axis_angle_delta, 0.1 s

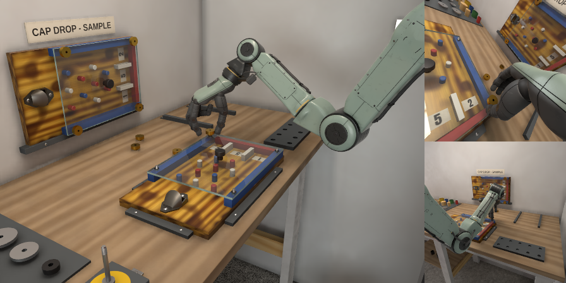R 519 364 66, 0 2 -100, 26 96 2, 38, tips 19 26 149, 31 83 150, 8 84 150, -13 48 79. Base. Camera -454 684 455, 87 -30 -39, -33 -95 0

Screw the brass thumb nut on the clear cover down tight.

position: -1.1 1.8 0.0; rotation: 0.49 -0.87 0.02 0.8; gripper: 2.7; thumb: 0.0 0.2 -0.1; index: 0.1 0.0 0.0; middle: 0.0 0.0 0.0; ring: 0.0 0.0 0.0
base: 0.0 0.0 0.0
